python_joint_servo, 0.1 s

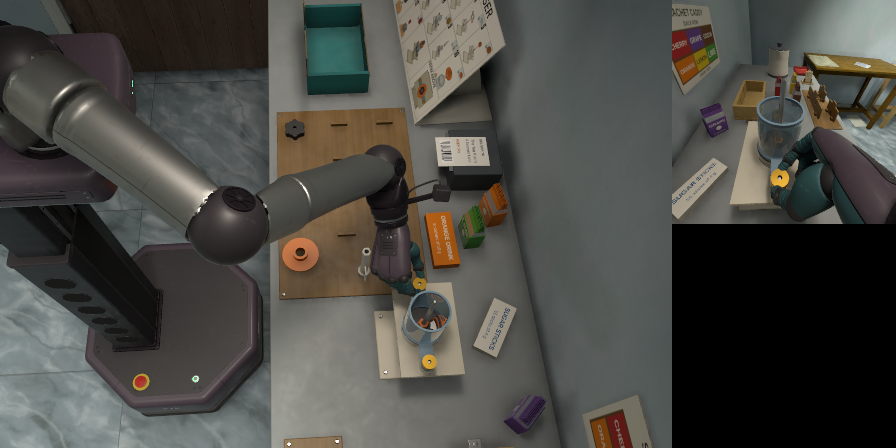R joints 39 98 58 76 49 -85 -5, 627 -181 150, 46 -19 -87, -36 -93 1, 8, tips 13 30 123, 16 63 125, 6 44 69, -10 40 60, -21 40 55. Torso joints 945. Base. Camera 437 -541 1163, 4 43 -90, 100 -6 1
arm.servo_j([0.680, 1.703, 1.020, 1.328, 0.859, -1.486, -0.093])
arm.gripper.move(0.008)
arm.move_thumb(0.013, 0.030, 0.123)
arm.move_index(0.016, 0.063, 0.125)
arm.move_middle(0.006, 0.044, 0.069)
arm.move_ring(-0.010, 0.040, 0.060)
arm.move_little(-0.021, 0.040, 0.055)
torso.move(0.945)
base.move(0.000, 0.000, 0.000)

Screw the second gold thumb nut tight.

arm.servo_j([0.633, 1.731, 1.065, 1.237, 0.919, -1.567, -0.052])
arm.gripper.move(0.000)
arm.move_thumb(0.019, 0.062, 0.110)
arm.move_index(0.021, 0.031, 0.110)
arm.move_middle(0.006, 0.044, 0.066)
arm.move_ring(-0.010, 0.041, 0.057)
arm.move_little(-0.021, 0.040, 0.053)
